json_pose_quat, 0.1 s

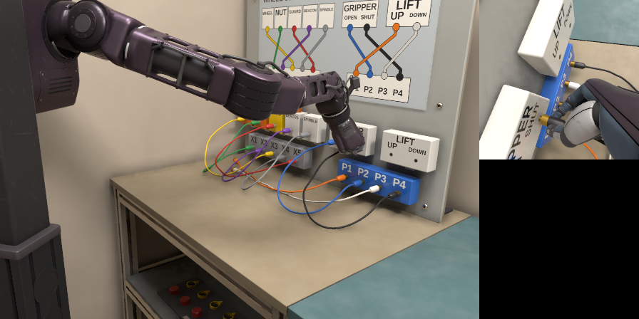R 414 -638 148, 82 2 -58, -44 -63 -64, 2, tips 13 30 104, 13 50 106, 5 38 53, -8 36 47, -18 35 43. Base. Camera -652 -627 408, 93 25 -28, 26 -97 1
{"arm": {"position": [0.414, -0.638, 0.148], "rotation": [0.205, -0.803, 0.378, -0.413], "gripper": 0.002, "thumb": [0.013, 0.030, 0.104], "index": [0.013, 0.050, 0.106], "middle": [0.005, 0.038, 0.053], "ring": [-0.008, 0.036, 0.047], "little": [-0.018, 0.035, 0.043]}, "base": [0.000, 0.000, 0.000]}

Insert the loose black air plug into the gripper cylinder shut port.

{"arm": {"position": [0.423, -0.641, 0.151], "rotation": [0.205, -0.803, 0.376, -0.415], "gripper": 0.000, "thumb": [0.018, 0.056, 0.091], "index": [0.019, 0.022, 0.091], "ring": [-0.009, 0.035, 0.047]}}
